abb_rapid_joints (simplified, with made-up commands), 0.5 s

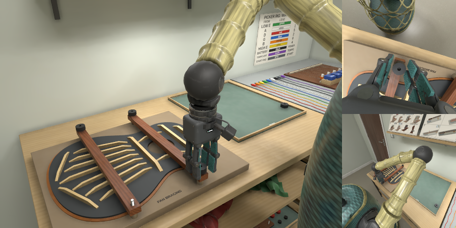R joints 122 11 74 129 -69 -65 -62, 411 137 83, 0 -1 -100, 18 98 -1, 38. Torso joints 493. Base. Camera 63 554 501, 66 -60 -45, -68 -73 -2
MoveAbsJ [122.5,11.3,73.8,128.6,-68.7,-64.8,-61.9], v10, fine, tool0;
g_MoveTo 38.1;
Set_torso [492.9];
Set_base [0.0,0.0,0.0];

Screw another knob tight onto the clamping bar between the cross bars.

MoveAbsJ [123.2,11.1,73.2,128.5,-68.0,-63.9,-57.7], v10, fine, tool0;
g_MoveTo 0.0;
Set_base [-0.1,0.2,0.0];
